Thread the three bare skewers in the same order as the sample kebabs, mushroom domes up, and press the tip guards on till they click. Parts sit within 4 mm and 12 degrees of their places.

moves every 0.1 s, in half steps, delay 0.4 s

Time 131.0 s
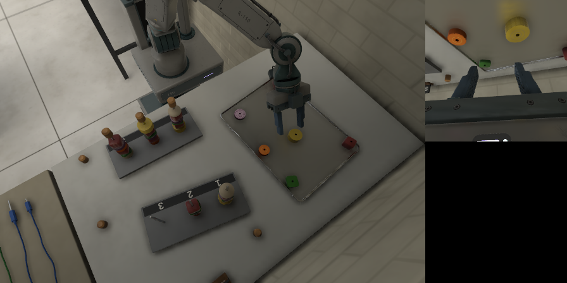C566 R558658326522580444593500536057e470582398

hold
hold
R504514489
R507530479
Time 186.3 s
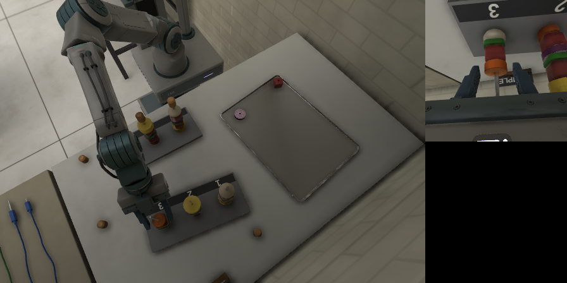C566 R462660260522580444593500537051e420600375

R499462502
R498432503
R499410506
R505402512
R513402518500502500503
R526418540500506500500e520466534
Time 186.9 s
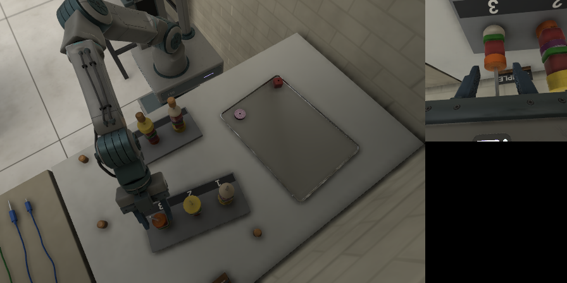C566 R462656260522580444593500537051e420599376

R539440561500508500500
R549470577500512500500
R554496585500514500500
R554516587500516500500
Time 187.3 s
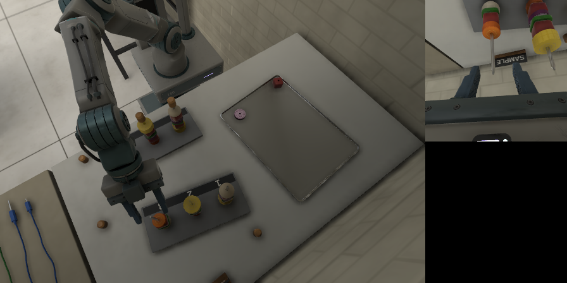C566 R463636262522580444593500536054e424594380

R554524585500516500500
R552532584502518501500
R552536584502518501500
R553538582500518500500
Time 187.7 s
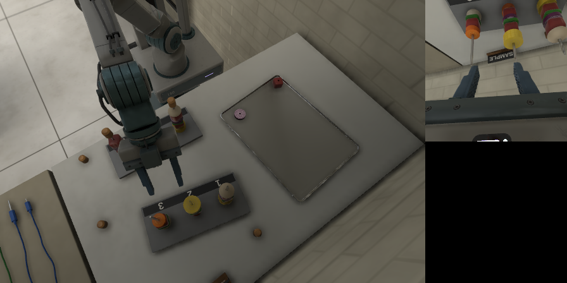C566 R473628278517580442596500528054e431583394

R551540581500520500500
R551540581500520500500
R549542580500520500500
R549542580500520500500
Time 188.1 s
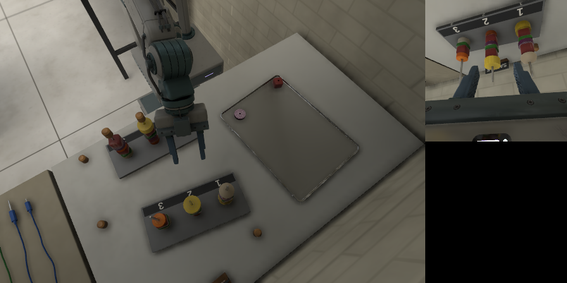C566 R485635296509580440599500516054e443575410

R550542578503520499500
R551542581503518499500
R551542581500516500500
R551540581500516500500
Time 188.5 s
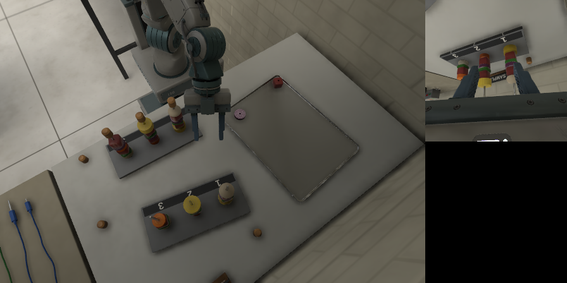C566 R496644314500579439600500501054e452572422

R553536582500516500500
R552532579500514500500e506504469
R550526578501510498500e508506465
R539518558501506498500e507506474
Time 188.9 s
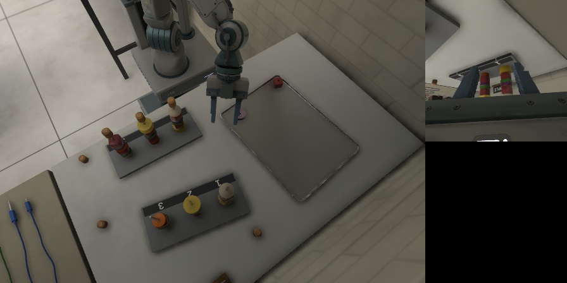C566 R508653331492579440599500487054e455572425

R526508540
R513504518
R503500506
R500500500
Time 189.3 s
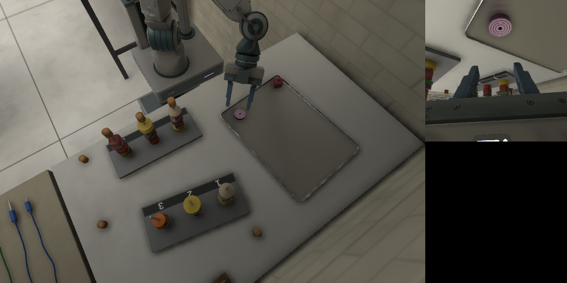C566 R519660348486580441597500478054e457573419

hold
R499502497
R497514489
R495530481
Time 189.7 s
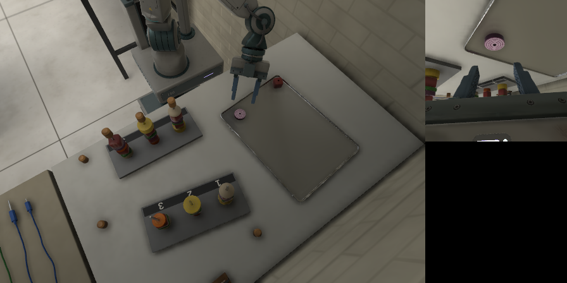C566 R523661354486580441597500477054e458574418

R494552478
R495568481
R497560489
R499540497
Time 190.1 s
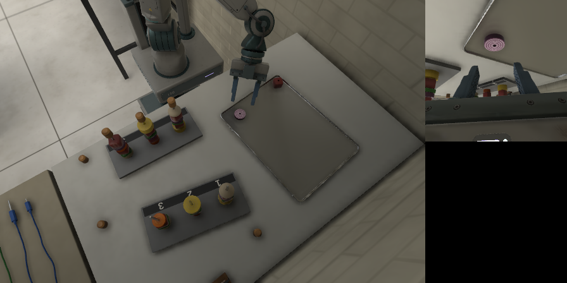C566 R522663352486580441597500477054e458574416

R502518501500500500500
R500506500
hold
R499498502500500500489
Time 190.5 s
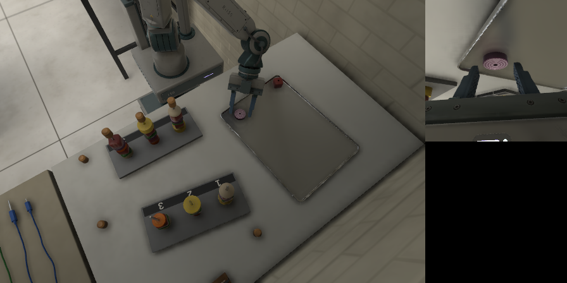C566 R521675349486580441597500476054e460577405

R500500500
hold
hold
hold
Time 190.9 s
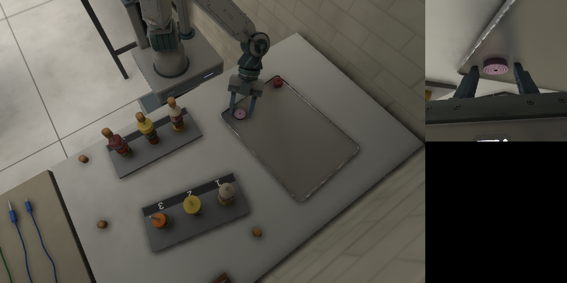C566 R521677349486580441597500476054e461578403

hold
R500500500500500500497
R500500500500500500496
hold
R500500500500500500497
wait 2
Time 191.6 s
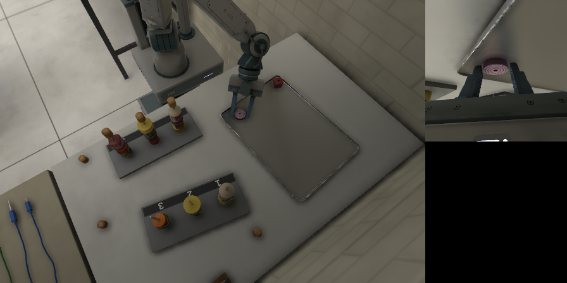C566 R521677349486580441597500476041e461578403

R500490500
R500474500
R491456488
R477442464e474484538
R463436443500498500500
R454440431500492500500
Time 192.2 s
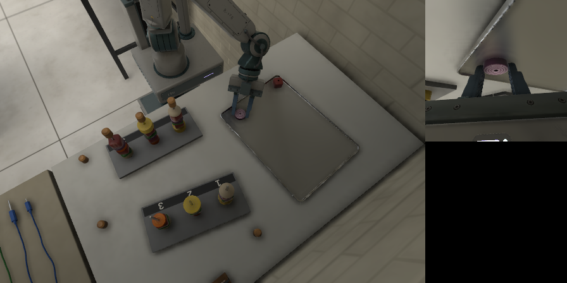C566 R522676349486580442597500476038e461578404

R452446425500488500500
R450450422500486500500
R449452419500484500500
R448454421500482500500
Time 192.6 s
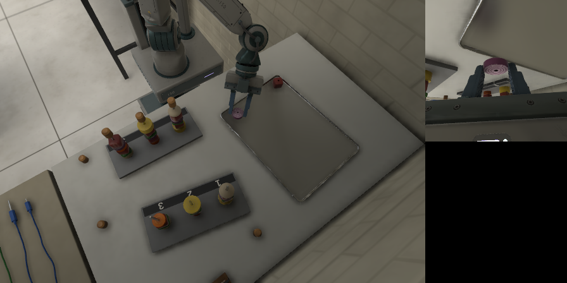C566 R517665342486580441597500477037e456575412

R448456421500480500500e477502492
R447458418500478500500e469504478
R447460418499478502500e461508467
R449460419499478502500
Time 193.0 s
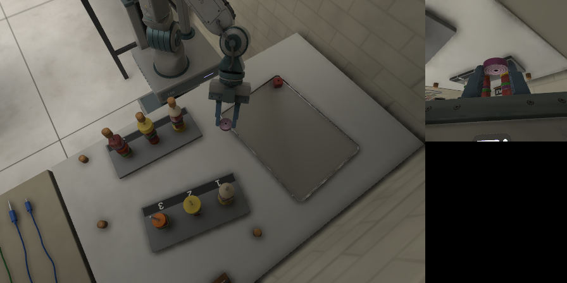C566 R506653325492580441599500487037e453573419

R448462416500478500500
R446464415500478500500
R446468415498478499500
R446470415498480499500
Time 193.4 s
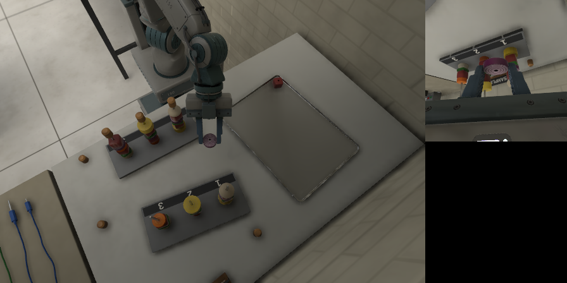C566 R494644308502580440600500503037e447574414

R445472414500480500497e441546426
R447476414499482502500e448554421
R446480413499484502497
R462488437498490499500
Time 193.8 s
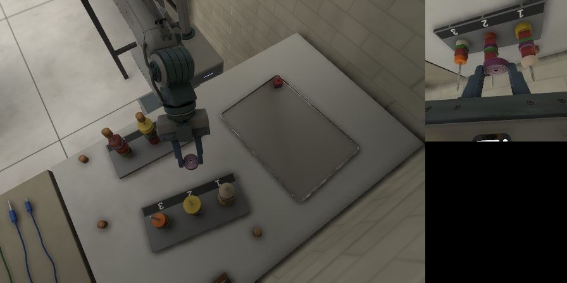C566 R482636290512580441598500519036e434579402

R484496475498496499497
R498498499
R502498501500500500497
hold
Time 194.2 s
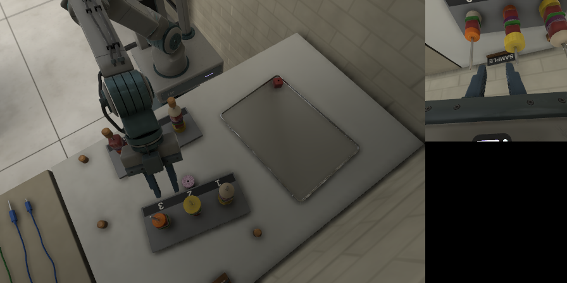C566 R470631271519580443595500532030e424590385

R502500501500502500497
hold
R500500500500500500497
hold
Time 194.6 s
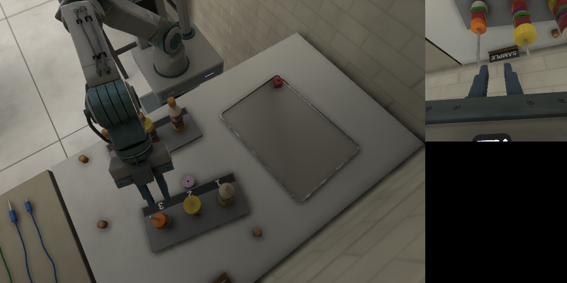C566 R468631268520580443594500534024e422592383

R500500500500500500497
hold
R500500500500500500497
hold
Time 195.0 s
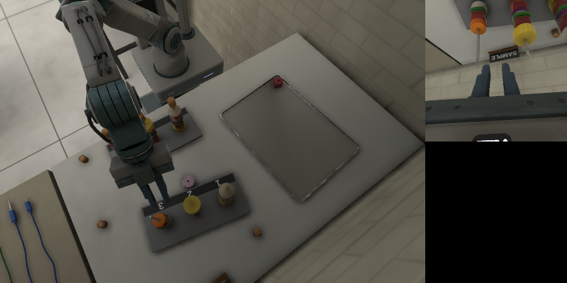C566 R468631268520580443594500533018e423592383

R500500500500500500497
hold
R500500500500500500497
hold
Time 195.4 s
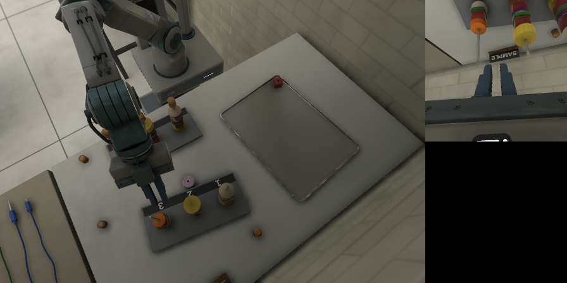C566 R468631268520580443594500533012e423592383

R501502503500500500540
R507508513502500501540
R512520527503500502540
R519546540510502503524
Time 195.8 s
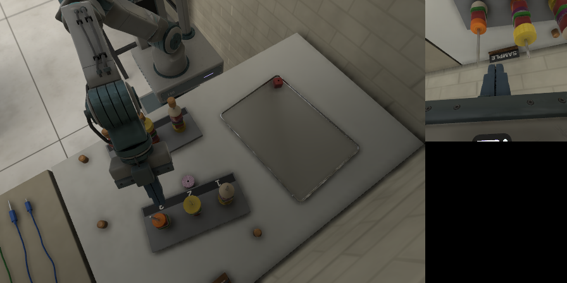C566 R468631268520580443594500533000e423592383

R523570549513502505500
R525582553517502507500
R523584554519502506500e507498499
R522586551519502506500e504502493
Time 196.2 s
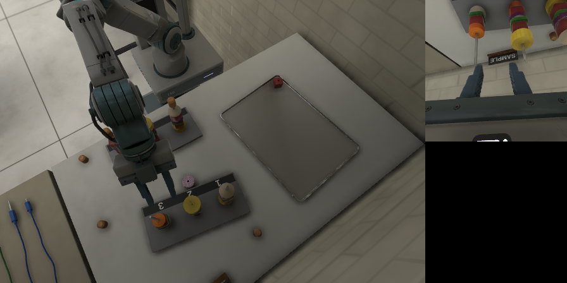C566 R469633271520581444594500533041e423591384

R519578545516500504500
R516556534510500503500
R509534521
R504514509502500501500
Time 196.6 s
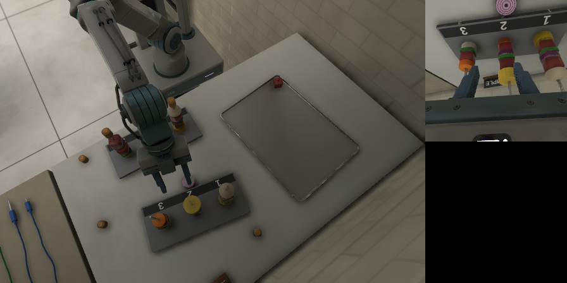C566 R475649282515587454595500532054e425589387

hold
hold
R500514500
R500532500
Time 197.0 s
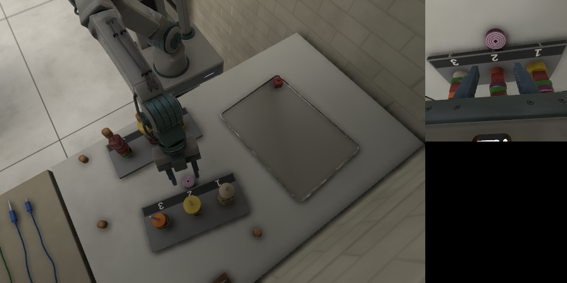C566 R478662289513591461595500531054e426589386

R500556500
R500568500
R500558500
R500536500
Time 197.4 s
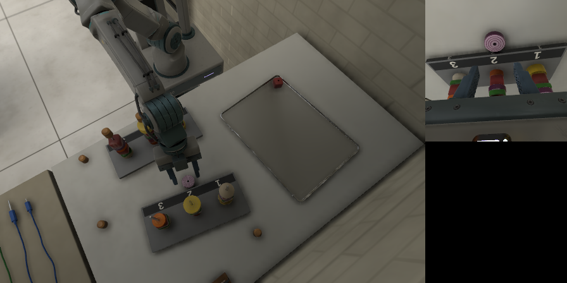C566 R478664289513591461595500532054e426589386

R500516500
hold
R500500500
R500500500500500500489
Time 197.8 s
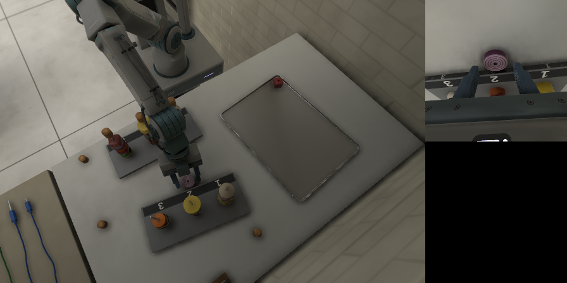C566 R478676289513591461595500532054e427591382

R500500500
hold
hold
hold
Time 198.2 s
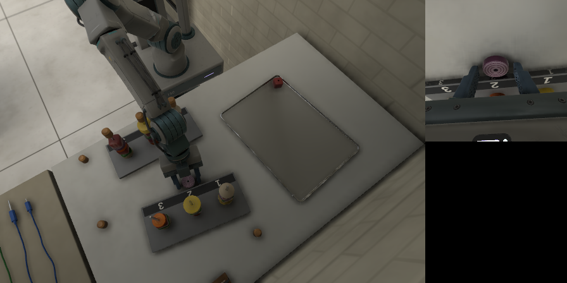C566 R478678289513591461595500532054e427592381

hold
R500500500500500500497
hold
R500500500500500500497
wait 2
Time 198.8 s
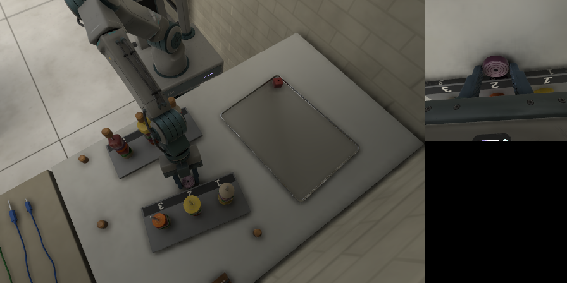C566 R478678289513591461595500532043e427592381

hold
R500490500e495502502
R500476500e493498508
R497452496e495494513
R494424490e497490514
R489406478e497494510
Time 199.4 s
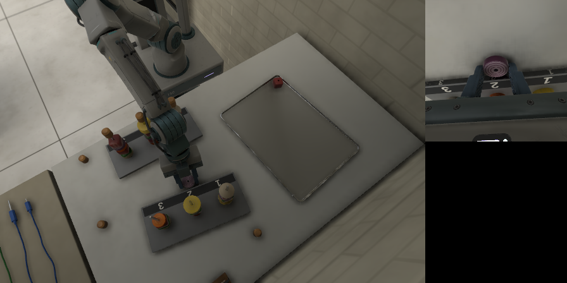C566 R478678289513591461595500532039e427592381

R484404468500498500500e497502498
R479408459500496500500
R474410451500496500500
R475414447500496500500
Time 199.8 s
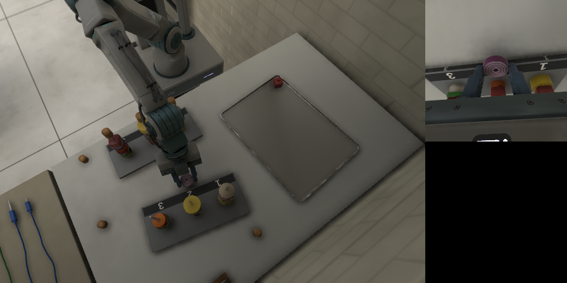C566 R477668288513591461595500532039e426591384

R471420441500496500500
R468426434
R466434429497498501500
R469452437497498501500
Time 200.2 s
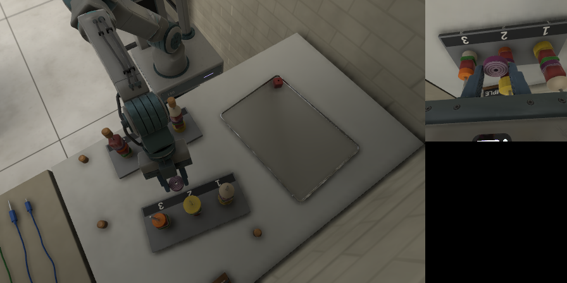C566 R473648280514591462594500534039e426592382

R474476451
R485492469500500500500
hold
R499500497
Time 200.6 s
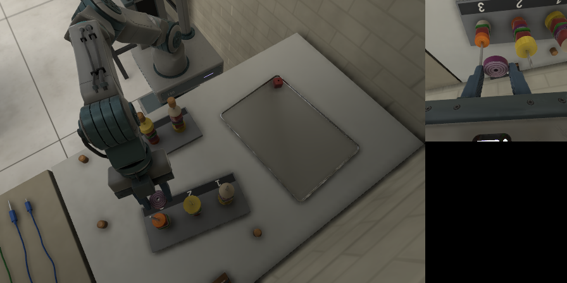C566 R466632266515591462593500536039e431600370

hold
hold
R500512500
R500524500
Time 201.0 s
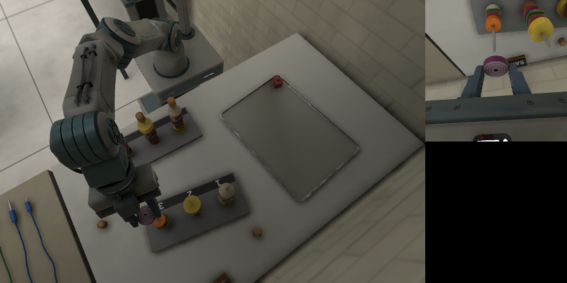C566 R462629259515592463593500536039e437608362

R498530499
R500532500
R499528502e479500504
R499522502e483502502
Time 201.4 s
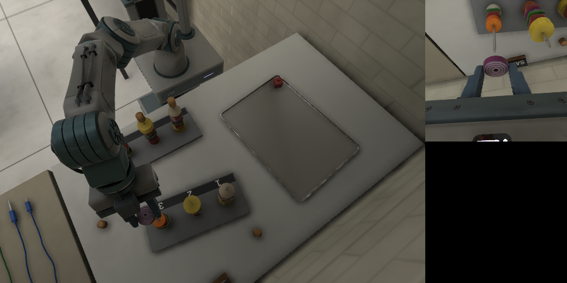C566 R462630259515591462593500536039e436607363

R500524500e486502501
R501530498
R500544500
R500556500
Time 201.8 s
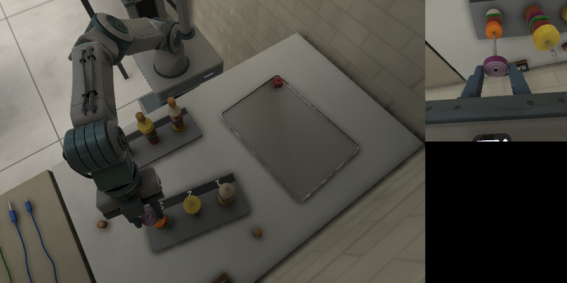C566 R462636260515591462593500536039e432606364

R500560500
R500560500
R499546502
R499530502500500500517
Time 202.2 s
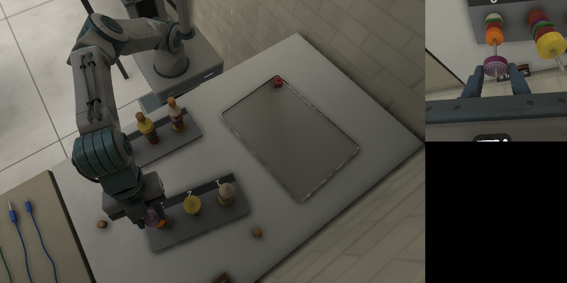C566 R462643259515591462593500536039e429607365

R500512500
hold
hold
hold
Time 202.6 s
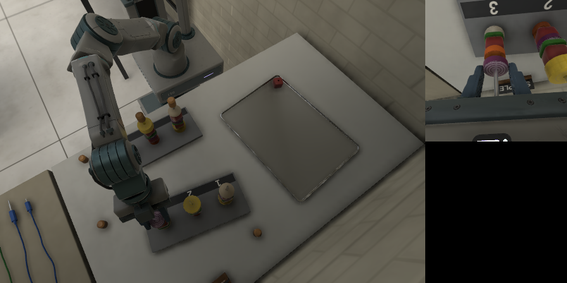C566 R462655259515591462593500536039e425607365

hold
R500484504
R498462508
R496432511
R498410515e513484510
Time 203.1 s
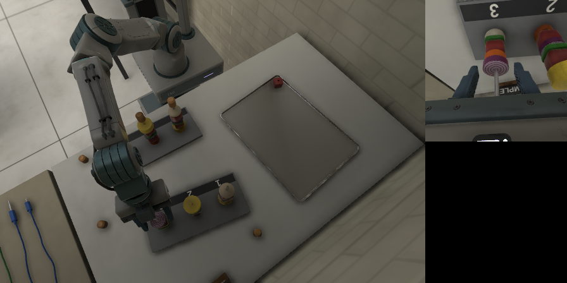C566 R462657259515591462593500536056e425608365

R511402525e518480512
R523406536500498500486
R540420552500490500500
R551436565498484499500
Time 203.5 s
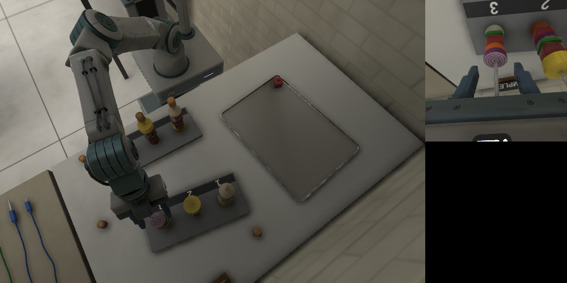C566 R461649261515591462593500536056e426605367

R557456575497482498500
R560472581497480498500e485456560
R563484585497476498500e484462557
R565494584497474498500e485466556
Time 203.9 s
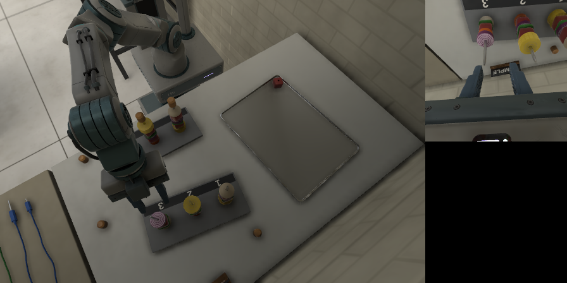C566 R466629268516591462592500539042e430599371

R567502585497472496500
R565506584497470496500
R563510583497468496500
R565514584497468496500
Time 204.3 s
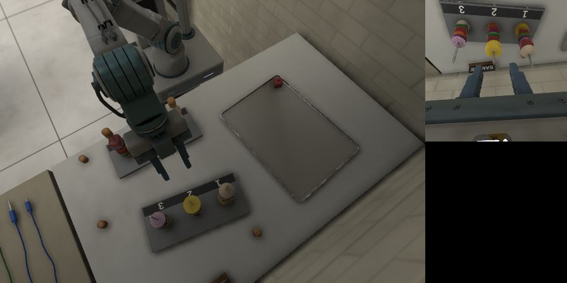C566 R478622283522590462586500551042e428590384

R565518584497468496500e483494527
R563522583498466495500e478500515
R563524583498466495500e479502509
R563526583498466495500
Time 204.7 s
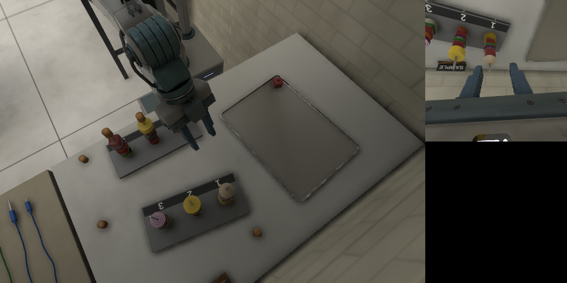C566 R494623304533588466571501570042e425584396

R563528583498466495500
R562530582500466496500
R562534582500468496500
R563536581499468493500
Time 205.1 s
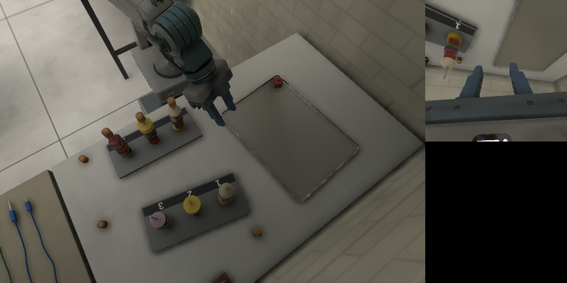C566 R508627322543586473552501586042e422583400

R563536581499468493500
R559538579500470496500
R558542580500472496500
R558544580500474496500
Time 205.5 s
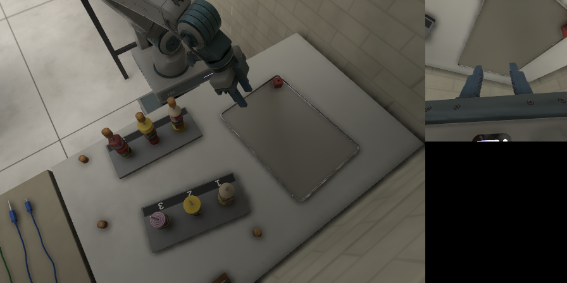C566 R522634340551584484529500596042e420584399

R557546578500476496500
R557548578500476496500
R553552573502480497500
R550550567502484497500
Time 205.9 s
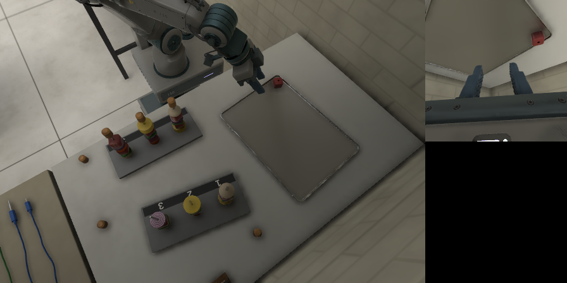C566 R536642357557582496507500600042e422586393

R538538551501490498500
R524526534
R512512516
R503504504
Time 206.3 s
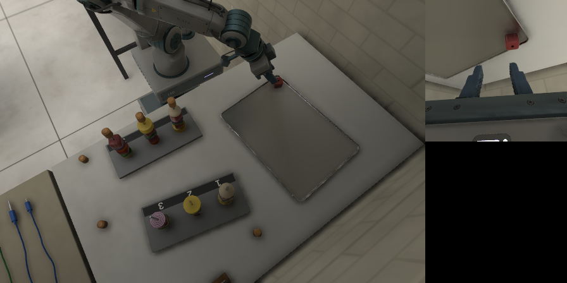C566 R549653373559580506490500599042e430587388

hold
hold
R512512502500498500500
R525528505500496500500
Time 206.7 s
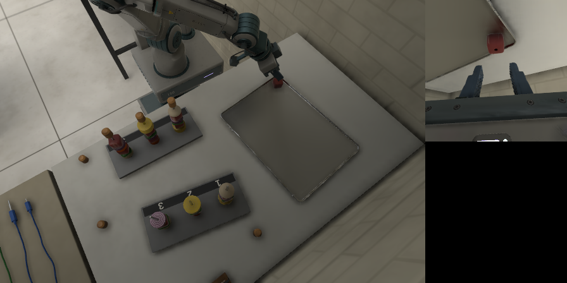C566 R555659382559580509485500599042e437586387

R529552505500496500500
R522566505498496499500
R512558502
R503540499
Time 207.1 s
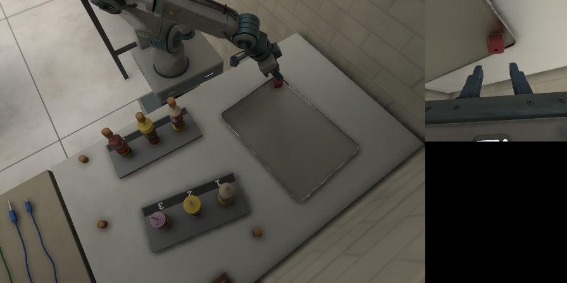C566 R556660382559580509485500599042e438586386

R498520499
hold
hold
R500498500500500500492
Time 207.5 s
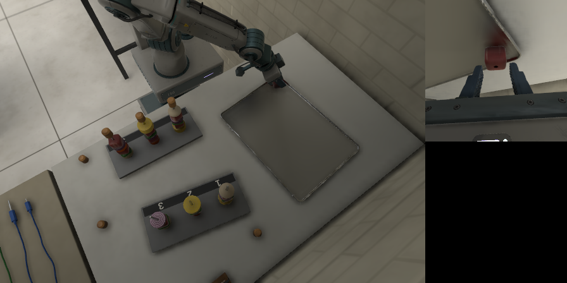C566 R561672383559580511482500598042e446588382

hold
hold
hold
hold
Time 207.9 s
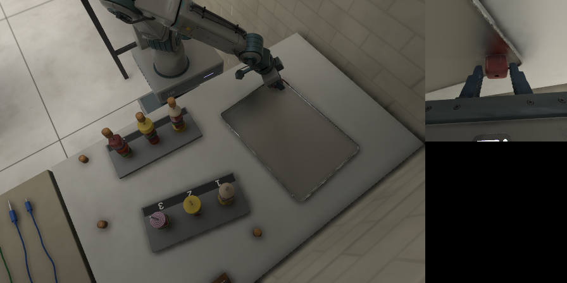C566 R561675383559580510482500598042e447588381

hold
R500500500500500500497
R500500500500500500496
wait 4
R500490500
R500476500
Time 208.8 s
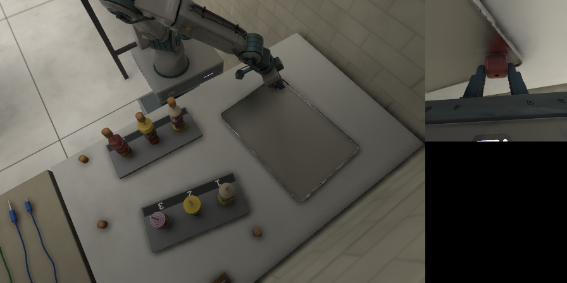C566 R561675383559580510482500598034e447588381

R489460487
R470448463
R452446442502502501500
R446452429502508501500
